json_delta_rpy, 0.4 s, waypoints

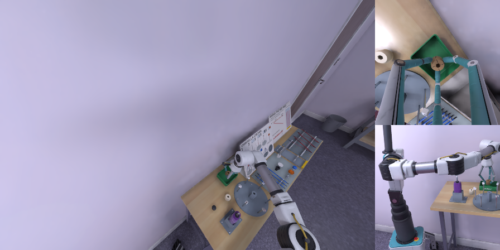R 728 30 61, 10 14 -99, 99 -2 10, 32, tips 0 -22 199, 19 12 199, -20 12 199. Base. Camera 197 41 968, 61 40 -68, 55 -84 0

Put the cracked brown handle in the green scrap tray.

{"arm": {"position": {"x": 0.1, "y": 0.0, "z": -29.5}, "grip": 0.10, "thumb": {"thumb_x": 0.0, "thumb_y": 13.7, "thumb_z": -3.9}, "index": {"index_x": -20.4, "index_y": -11.5, "index_z": -7.9}, "middle": {"middle_x": 21.9, "middle_y": -10.0, "middle_z": -7.9}}, "base": {"forward": 0.1, "left": 0.0, "turn_left": 0.0}}
